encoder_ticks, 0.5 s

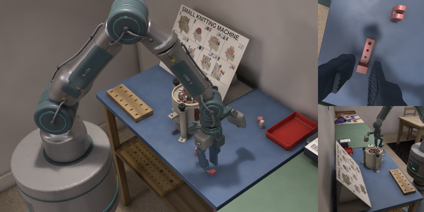R joints 40 35 115 -4 29 50, 404 -327 45, 0 -4 -100, 100 5 -1, 25. Torso joints 145. Base. Camera -309 -1098 1160, 43 64 -63, 79 -61 -8
2507,2451,3352,2007,2374,2617,25,145,0,0,2048

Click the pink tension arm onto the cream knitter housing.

2512,2481,3351,2017,2344,2608,25,145,0,0,2048
